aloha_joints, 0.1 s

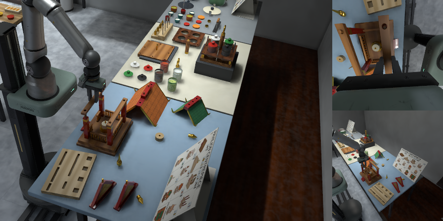R joints 14 0 2 130 0 50 76, 370 -69 1082, 0 0 -100, -100 -3 0, 21. Torso joints 576. Base. Camera 990 -1183 2149, -17 73 -66, 95 31 10
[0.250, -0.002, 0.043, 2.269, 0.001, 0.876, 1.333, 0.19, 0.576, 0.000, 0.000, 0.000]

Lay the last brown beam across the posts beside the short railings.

[0.250, 0.006, 0.043, 2.274, 0.001, 0.864, 1.333, 0.00, 0.576, 0.000, 0.000, 0.000]
